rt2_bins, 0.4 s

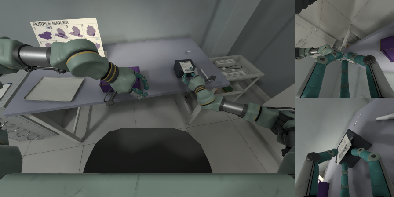R 654 -272 821, 99 11 -9, -9 -1 -100, 39, tips 0 -28 146, 24 14 146, -24 13 146. L 394 17 945, 22 -60 -77, 28 79 -54, 14, tips 0 15 147, 13 -7 147, -13 -8 147. Base. Head 0 53. Camera 99 -1 1288, 60 0 -80, 0 -100 0

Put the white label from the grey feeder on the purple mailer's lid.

0 129 128 129 128 128 128 192 128 131 128 125 126 128 131 126 128 128 128 128 128 128 128 230 128 128 128 128 128 128 128 128 128 128 128 128 128 128
